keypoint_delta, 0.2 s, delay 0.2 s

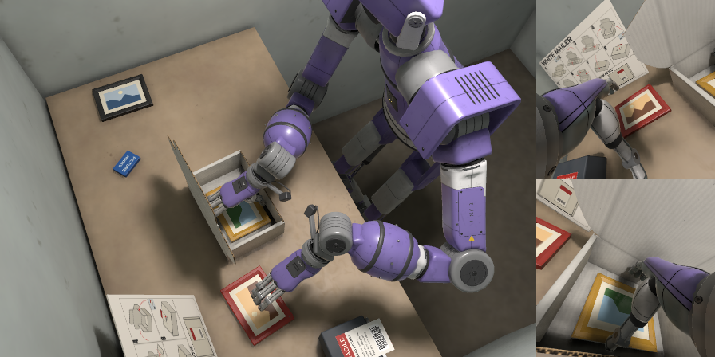R -85 1251 525, -4 100 -1, -95 -4 -30, 96, tips 15 -24 116, 21 117 117, 4 118 118, -13 119 114. L 39 1183 318, -1 100 -1, 84 1 54, 96, tips 15 37 107, 21 -130 107, 4 -130 108, -13 -130 104. Base. Camera 2092, 0 90 44, 100 0 0

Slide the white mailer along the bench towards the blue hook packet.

R500500500t500500500m500501500r500500500 L500500501500500499500499499t500500500i500500500m500500500r500500500 B503500500
